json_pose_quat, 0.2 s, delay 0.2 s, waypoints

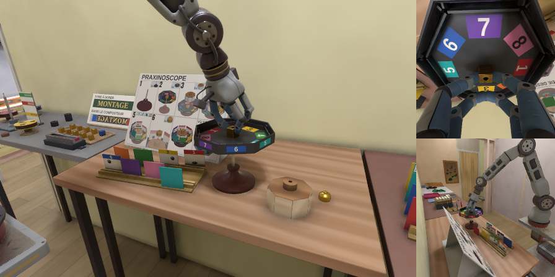R 792 -304 172, 41 -11 -90, 26 96 0, 17, tips 18 -16 145, 18 17 145, -18 5 141, -18 -5 141. Base. Camera 228 -565 380, 79 49 -37, 51 -86 -5
{"arm": {"position": [0.792, -0.304, 0.172], "rotation": [0.217, 0.130, 0.967, -0.030], "gripper": 0.017, "thumb": [0.018, -0.016, 0.145], "index": [0.018, 0.017, 0.145], "middle": [-0.018, 0.005, 0.141], "ring": [-0.018, -0.005, 0.141]}, "base": [0.000, 0.000, 0.000]}

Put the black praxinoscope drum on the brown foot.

{"arm": {"position": [0.792, -0.304, 0.163], "rotation": [0.217, 0.136, 0.966, -0.030], "gripper": 0.002, "thumb": [0.018, 0.014, 0.128], "index": [0.018, -0.026, 0.118], "middle": [-0.018, -0.024, 0.121], "ring": [-0.018, 0.024, 0.121]}}
